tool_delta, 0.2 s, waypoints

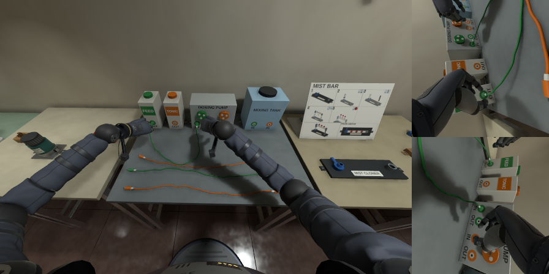R 36 498 517, 34 71 61, -88 1 48, 11, tips 15 28 124, 15 66 125, 6 44 74, -10 40 66, -21 39 59. L -314 499 508, -31 69 66, -91 -1 -42, 11, tips 15 -28 124, 15 -65 125, 7 -43 74, -10 -40 66, -22 -39 60. Base. Head 0 47. Camera 588, 0 73 68, 100 0 0

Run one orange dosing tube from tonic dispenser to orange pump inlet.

R499461502513500512499t500500500i500500500m500500500r500500500l500500500 L510506490490500492501t500500500i500500500m500500500r500500499l501500499 B500500500 E500499
